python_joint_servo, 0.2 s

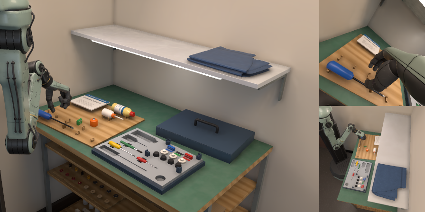R joints -89 -8 142 -25 -102 28, 156 361 898, 2 1 -100, 66 75 2, 43, tips 19 25 148, 31 87 150, 8 87 150, -14 49 80. Torso joints 611. Base. Camera 467 -1253 1625, 11 91 -40, 99 -9 6
arm.servo_j([-1.557, -0.138, 2.473, -0.435, -1.781, 0.495])
arm.gripper.move(0.043)
arm.move_thumb(0.019, 0.025, 0.148)
arm.move_index(0.031, 0.087, 0.150)
arm.move_middle(0.008, 0.087, 0.150)
arm.move_ring(-0.014, 0.049, 0.080)
torso.move(0.611)
base.move(0.000, 0.000, 0.000)

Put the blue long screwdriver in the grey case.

arm.servo_j([-1.701, -0.096, 2.428, -0.488, -1.839, 0.596])
arm.move_thumb(0.020, 0.024, 0.149)
arm.move_index(0.030, 0.087, 0.150)
